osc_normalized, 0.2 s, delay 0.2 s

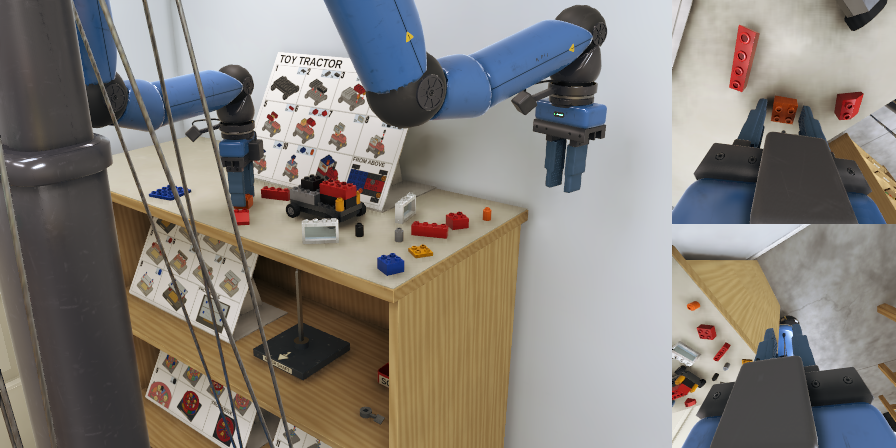R 534 -338 132, 0 0 -100, -26 -97 0, 24. L 394 264 23, 0 0 -100, -86 -51 0, 47. Base. Camera -445 -738 458, 69 62 -36, 66 -75 -3

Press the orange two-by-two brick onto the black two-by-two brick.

[0.000, 0.000, 0.000, 0.000, 0.000, 0.000, 0.48, -0.001, 0.000, -0.002, 0.000, 0.000, 0.000, 0.84, 0.000, 0.000, 0.000]
